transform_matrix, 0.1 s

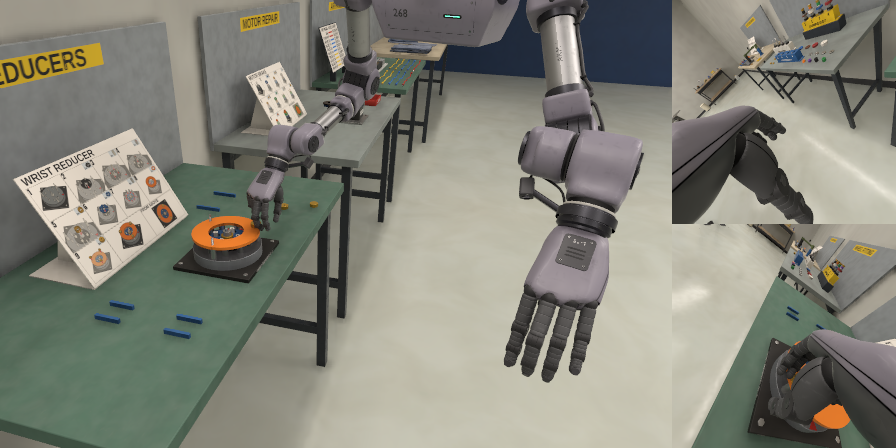R 265 -305 94, -2 1 -100, 99 11 -2, 35, tips 15 23 124, 23 70 126, 5 76 128, -11 40 66, -27 38 59. L 589 428 299, 0 0 -100, -100 0 0, 96, tips 15 12 123, 26 -105 124, 5 -106 125, -16 -106 122, -40 -102 103. Base. Camera 1124 490 692, -73 -50 -46, -57 82 3
right matrix: -0.108 0.994 -0.018 0.265 0.994 0.108 0.012 -0.305 0.014 -0.017 -1.000 0.094; gripper: 0.035; thumb: 0.015 0.023 0.124; index: 0.023 0.070 0.126; middle: 0.005 0.076 0.128; ring: -0.011 0.040 0.066; little: -0.027 0.038 0.059
left matrix: 0.000 -1.000 -0.003 0.589 -1.000 0.000 0.003 0.428 -0.003 0.003 -1.000 0.299; gripper: 0.096; thumb: 0.015 0.012 0.123; index: 0.026 -0.105 0.124; middle: 0.005 -0.106 0.125; ring: -0.016 -0.106 0.122; little: -0.040 -0.102 0.103
base: 0.000 0.000 0.000

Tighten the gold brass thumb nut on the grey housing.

right matrix: -0.211 0.977 0.009 0.278 0.977 0.211 -0.024 -0.315 -0.025 0.004 -1.000 0.118; gripper: 0.050; thumb: 0.015 0.022 0.124; index: 0.023 0.071 0.126; middle: 0.005 0.104 0.127; ring: -0.012 0.040 0.066
left matrix: 0.000 -1.000 0.000 0.593 -1.000 0.000 0.000 0.425 0.000 0.000 -1.000 0.300
